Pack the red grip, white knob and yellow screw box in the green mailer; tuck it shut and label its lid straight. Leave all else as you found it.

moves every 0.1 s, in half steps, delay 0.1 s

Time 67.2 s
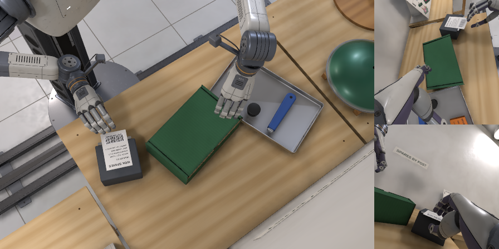C569 R460786360558552438514418444027t515526625i521569625m504567625r488568622l473570609e349757396 L545760384504590543531458585096t515537606i521370607m504370608r487369605l469375583e545717462

R509500467t500505500i500496500m500495500r500494500l500495500
R505500474t500504500i500496500m500495500r500494500l500495500
R503500482t500505500i500496500m500495500r500494500l500495500
R503500490t500505500i500496500m500495500r500494500l500495500
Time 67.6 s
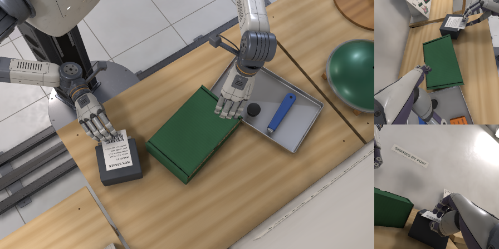C569 R461786354558553438514418444015t515532625i521564625m504561625r488561622l473564609e350758394 L545760384504590543531458585096t515537606i521370607m504370608r487369605l469375583e545717462

Rt500505500i500496500m500495500r500494500l500495500
Rt500505500i500496500m500495500r500494500l500495500
R500500500t500505500i500496500m500495500r500499499l500495500
Rt500500499i500496500m500495499l500495500
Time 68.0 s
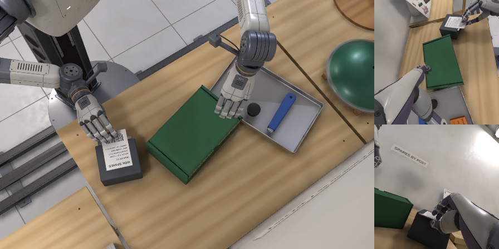C569 R462785353558552438514418444006t515537625i521559625m504555626r488556623l473558609e350758393 L545760384504590543531458585096t515537606i521370607m504370608r487369605l469375583e545717462

Rt500500499i500496500m500499499
Ri500496500
R500500500i500495500
R499488502t500503499i500500499l500498500
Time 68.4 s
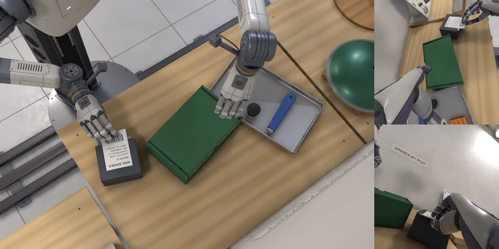C569 R462786353558552438514418444004t515536624i521554625m504555625r488556621l473553609e350758393 L545760384504590543531458585096t515537606i521370607m504370608r487369605l469375583e545717462

R499476504t501508498i500498499m501497499
R498460508t501513496i499497498m501496499e489492503
R500446508t502513495i499495498m500495498r500499500e487490503 Le502492501
R513424499498494499500t501508497m500497499l500499500
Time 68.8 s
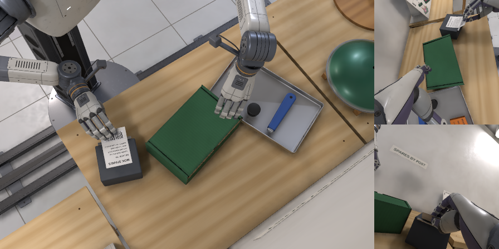C569 R461780354558553438514418444000t515541623i521553625m504553625r488556621l473552609e349758394 L545760384504590543531458585096t515537606i521370607m504370608r487369605l469375583e545717462

R532408488496486499500i500494498
R561414479493474496500
R589432478491466494500r500499500
R608458483491462494500t501509497m500497498
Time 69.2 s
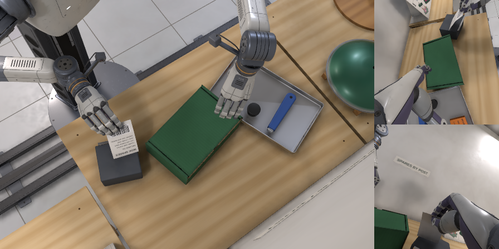C569 R470764352565550443520416449000t515541623i521553625m504553625r488555621l473551609e349758392 L545760384504590543531458585096t515537606i521370607m504370608r487369605l469375583e545716463

R617476494491462494500i499494497m500496498
R618490509493464496500i499493497r500499500
R619498519497466497500t501510497e592542450
R619500528498468499500
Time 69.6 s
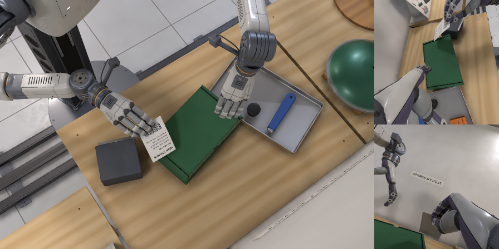C569 R493759352579545459528413459000t515541623i521552624m504552625r488553621l473551609e363767381 L545760384504590543531458585096t515537606i521370607m504370608r487369605l469375583e545716463

R618502531500468500500
R609510533499472502500
R592516529501476502500
R557514519501484502500
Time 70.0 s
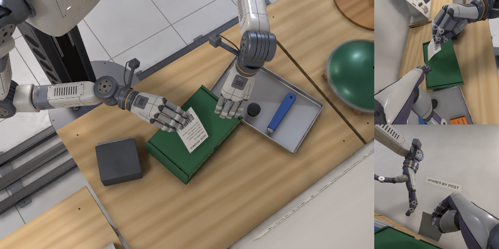C569 R515760358586545474536413466000t515542623i521553625m504553625r488553621l473551609e381773374 L545760384504590543531458585096t515537606i521370607m504370608r487369605l469375583e545716463

R523508508
hold
hold
hold
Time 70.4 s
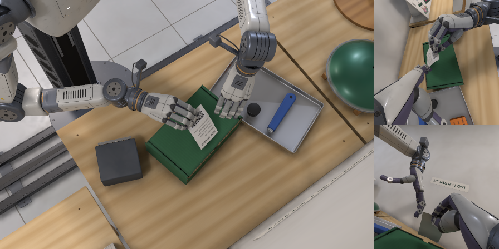C569 R520761360586546479538413467000t515542623i521553625m504553625r488553621l473551609e387774371 L545760384504590543531458585096t515537606i521370607m504370608r487369605l469375583e545716463

R499518504501500498500
R496534507503500497500 L497504495
R491540512 L480520476
R486536513 L458540456500502500500
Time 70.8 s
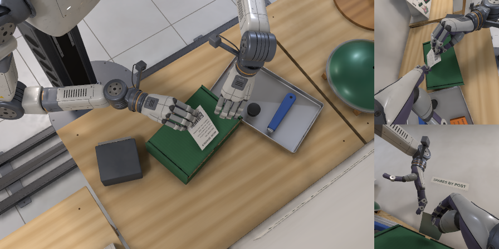C569 R519765361587545480537413466000t515542623i521553625m504553625r488553621l473551609e386774373 L545761383504590543531458585096t515537606i521370607m504370608r487369605l469375583e545716462

R484536514t500509496i500492497r500499500l499499500 L447554442
R482536514 L451556443
R484536512 L469556463
R489536510 L484554483
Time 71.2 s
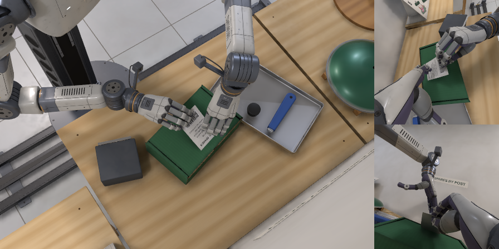C569 R516772364587545480537413466000t515541623i521552624m504553625r488552621l472550609e383773373 L536771373505590544532457585096t515537606i521370607m504370608r487369605l469375583e542720454

R496524507 L497548497
L500540500
Rt500512496i499494498m500497499r500499500 L502524501
hold
